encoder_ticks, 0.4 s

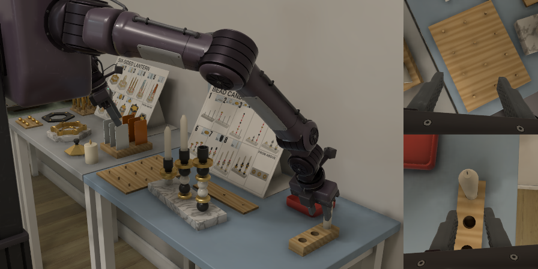R joints 76 64 -121 71 -18 5 96, 557 -479 90, 46 7 -88, 15 -99 0, 34. L joints 74 85 -105 130 -38 -23 90, 392 246 198, 38 -23 -90, -51 -86 0, 70. Torso joints 919. Base. Camera -393 -1138 709, 60 72 -34, 77 -64 0
2914,2779,670,2854,1840,2105,3140,34,2894,3010,852,3525,1616,1790,3073,70,919,0,0,2048

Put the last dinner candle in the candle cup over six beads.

2868,2694,687,2738,1854,2144,3159,34,2894,3010,852,3525,1616,1790,3073,70,919,0,0,2048
